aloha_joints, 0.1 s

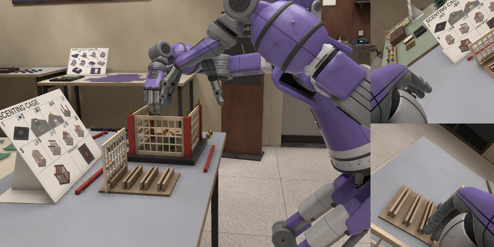R joints 109 27 -64 78 99 -78 -39, 570 -27 199, 0 2 -100, 7 100 2, 24, tips 15 27 124, 24 66 125, 7 66 126, -10 40 66. L joints -32 77 101 119 93 -90 15, 368 440 326, 0 0 -100, -100 0 0, 96, tips 15 12 123, 21 -106 124, 4 -106 125, -13 -107 122. Torso joints 361. Base. Camera 246 1229 481, 17 -95 -25, -99 -17 -2
[-0.556, 1.336, 1.762, 2.069, 1.616, -1.568, 0.267, 1.00, 0.015, 0.012, 0.123, 0.021, -0.106, 0.124, 0.004, -0.106, 0.125, -0.013, -0.107, 0.122, 1.904, 0.477, -1.115, 1.353, 1.723, -1.359, -0.688, 0.25, 0.015, 0.027, 0.124, 0.024, 0.066, 0.125, 0.007, 0.066, 0.126, -0.010, 0.040, 0.066, 0.361, 0.000, 0.000, 0.000]

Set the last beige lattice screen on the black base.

[-0.558, 1.334, 1.760, 2.070, 1.615, -1.565, 0.267, 1.00, 0.015, 0.012, 0.123, 0.021, -0.106, 0.124, 0.004, -0.106, 0.125, -0.013, -0.107, 0.122, 1.944, 0.470, -1.164, 1.414, 1.654, -1.286, -0.481, 0.25, 0.015, 0.027, 0.124, 0.024, 0.066, 0.125, 0.007, 0.067, 0.126, -0.010, 0.040, 0.065, 0.362, 0.000, 0.000, 0.000]
